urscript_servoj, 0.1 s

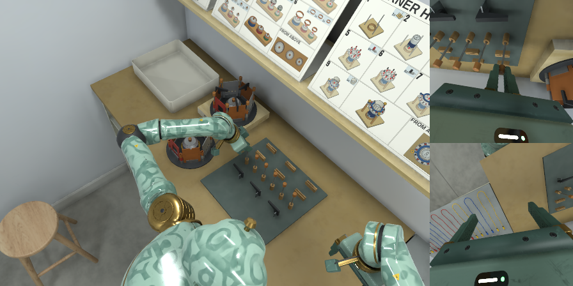R joints 133 28 -94 104 -96 116 -142, 402 -89 323, 0 0 -100, 0 100 0, 110. L joints 120 99 -115 118 94 -66 37, 453 470 123, 54 -6 -84, 8 100 -2, 12. Torso joints 300. Base. Camera 21 -150 1169, 25 53 -81, 90 -45 -1
servoj([2.3260, 0.4859, -1.6330, 1.8220, -1.6741, 2.0305, -2.4762]) # right
rq_move(0) # right
servoj([2.0946, 1.7207, -2.0086, 2.0593, 1.6457, -1.1455, 0.6455]) # left
rq_move(226) # left
set_torso([0.300])
set_base([0.000, 0.000, 0.0000])

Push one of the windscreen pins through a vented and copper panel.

servoj([2.0964, 1.7192, -2.0011, 2.0587, 1.6551, -1.1566, 0.6475]) # left
rq_move(255) # left
set_base([0.000, 0.000, 0.0001])
